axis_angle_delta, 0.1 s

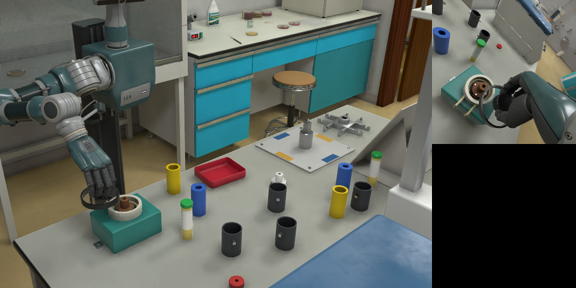R 466 -413 1004, 0 0 -100, 100 2 0, 32, tips 13 24 124, 21 71 125, 4 72 126, -12 65 121, -27 67 110. Base. Camera 1350 -1008 1656, -58 68 -45, 76 65 1

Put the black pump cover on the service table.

position: -2.7 -4.7 -0.6; rotation: 0.00 0.01 -1.00 4.8; gripper: 1.7; thumb: 0.1 2.0 -0.5; index: -0.1 -1.2 -0.3; middle: 0.1 -1.0 -0.3; ring: 0.0 0.0 0.0; little: 0.0 0.0 0.0
base: 0.0 0.0 0.0
